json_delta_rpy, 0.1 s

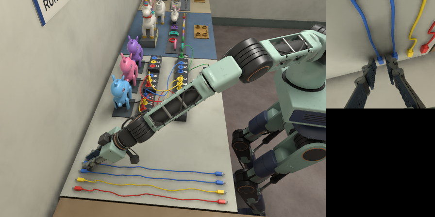R 762 385 24, 71 7 -71, -10 100 0, 24. Base. Camera 419 800 749, 13 -70 -70, -98 -19 1

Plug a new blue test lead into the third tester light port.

{"arm": {"position": {"x": 0.4, "y": 0.0, "z": 0.1}, "rotation": {"roll": -0.1, "pitch": -0.3, "yaw": 0.0}, "grip": 0.00}}
